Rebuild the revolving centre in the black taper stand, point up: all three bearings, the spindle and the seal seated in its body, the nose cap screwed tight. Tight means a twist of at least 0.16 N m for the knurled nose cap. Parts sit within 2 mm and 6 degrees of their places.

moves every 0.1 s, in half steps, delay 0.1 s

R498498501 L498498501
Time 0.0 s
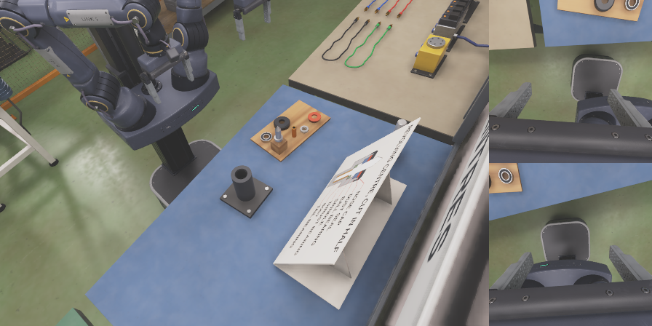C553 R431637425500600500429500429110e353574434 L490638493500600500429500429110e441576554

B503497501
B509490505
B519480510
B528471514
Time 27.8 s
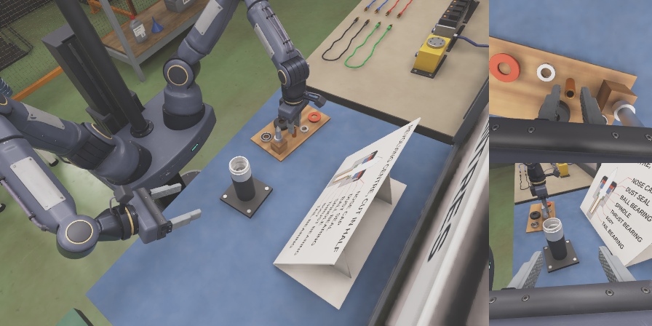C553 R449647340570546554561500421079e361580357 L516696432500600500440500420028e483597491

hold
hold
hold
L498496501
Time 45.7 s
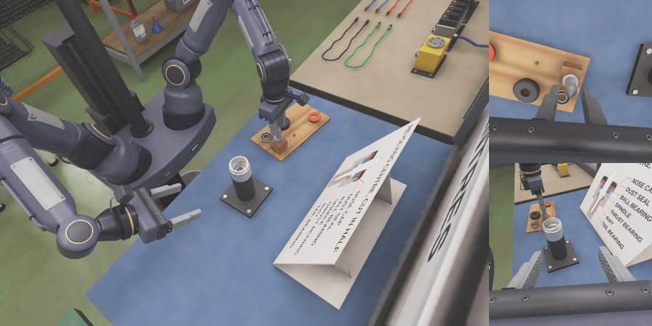C553 R449647340570546554561500421079e361580357 L502682419500600500440500420032e478592487

hold
hold
L498498501502500499478
hold
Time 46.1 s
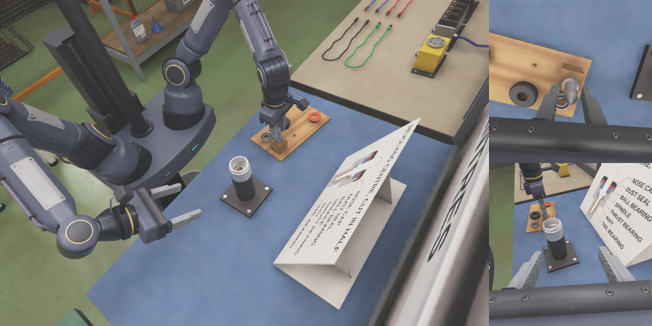C553 R449647340570546554561500421079e361580357 L502685419500600500440500420032e479592486

hold
hold
hold
hold
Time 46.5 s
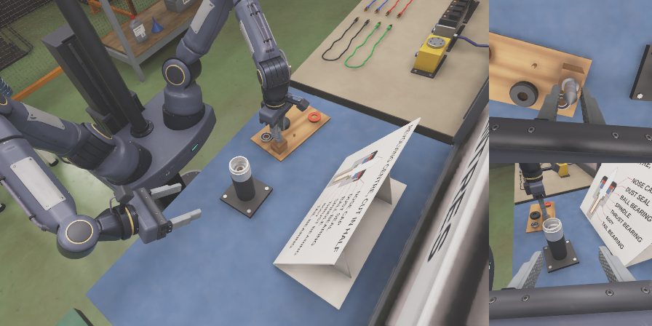C553 R449647340570546554561500421079e361580357 L502685419500600500440501420022e479593486

L499496503
L499480503
L498460501
L498442501
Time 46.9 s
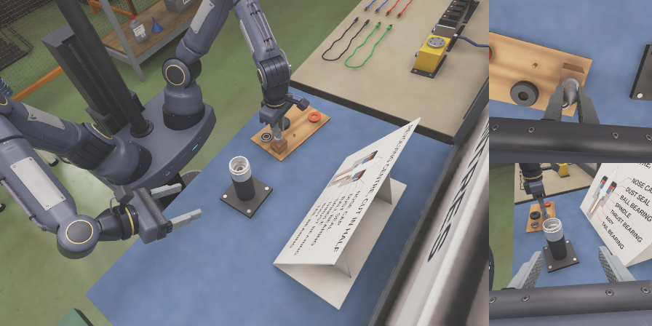C553 R449647340570546554561500421079e361580357 L502683419500600500440500420019e478591486

L498432501e480484513
L498438501e484488512
L498456501
L498476501
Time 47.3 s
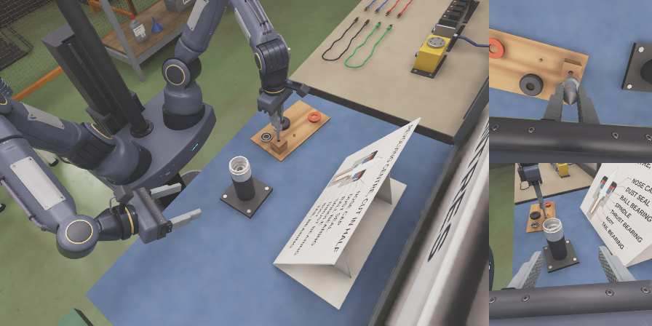C553 R449647340570546554561500421079e361580357 L502671419500600500440500420019e474589488

hold
L498498501
hold
L498494501
L493474493
L486452481
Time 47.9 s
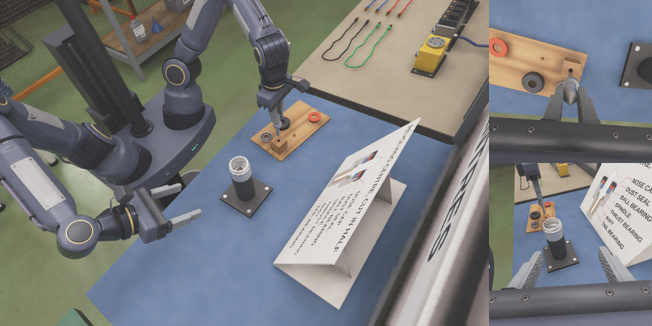C553 R449647340570546554561500421079e361580357 L502668419500600501440501420019e473588488

L470440460
L455438438
L447440425
L443442420
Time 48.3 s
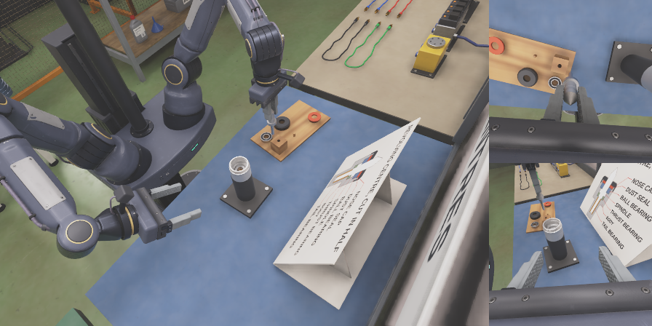C553 R449647340570546554561500421079e361580357 L495656409500600501440501420019e473587481

L443446420e513508438
L445448421e510510433
L445450421e504510427
L443458420e497512422
